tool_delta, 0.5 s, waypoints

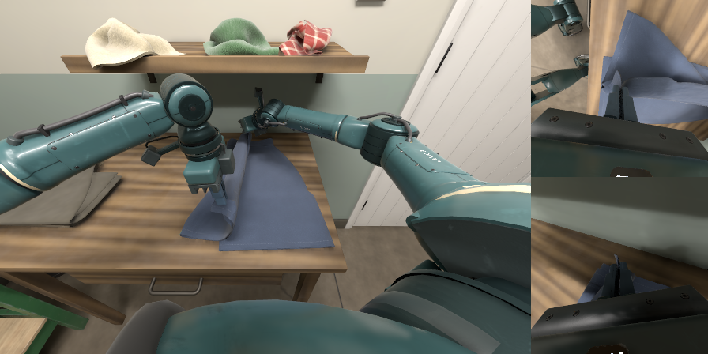R -73 372 678, -46 58 67, 82 0 57, 5. L -95 319 278, 9 100 -1, 1 1 100, 3. Base. Head -27 43. Camera 1216, 0 68 73, 100 0 0

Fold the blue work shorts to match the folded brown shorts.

R513472517500500500495 L500500500500500500497 B484472499
